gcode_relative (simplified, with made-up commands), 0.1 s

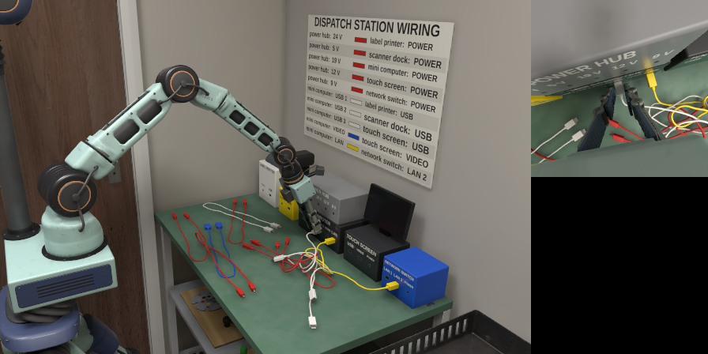R 722 -4 70, 42 -1 -91, -1 -100 0, 22. Base. Camera -63 -1112 730, 45 82 -35, 88 -48 1

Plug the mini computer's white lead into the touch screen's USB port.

G91 G1 X-11.3 Y-7.3 Z12.3 A0.1 B0.1 C-4.1 S25.8
